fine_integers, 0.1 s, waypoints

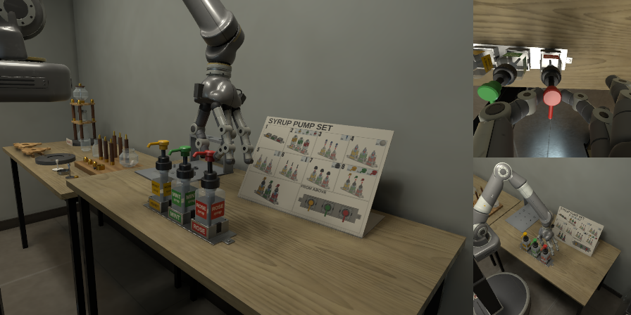R 443 -213 216, -13 -8 -99, 24 -97 5, 25, tips 0 -25 175, 30 95 176, 0 23 178, -30 95 176. Base. Camera 88 -882 381, 52 82 -23, 85 -53 3
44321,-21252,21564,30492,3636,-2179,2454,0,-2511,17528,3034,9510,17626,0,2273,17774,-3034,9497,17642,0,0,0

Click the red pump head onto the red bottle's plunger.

44131,-21232,21434,30671,3625,-605,1004,0,357,16269,3034,9618,17573,0,-2105,15402,-3034,9550,17549,0,0,0
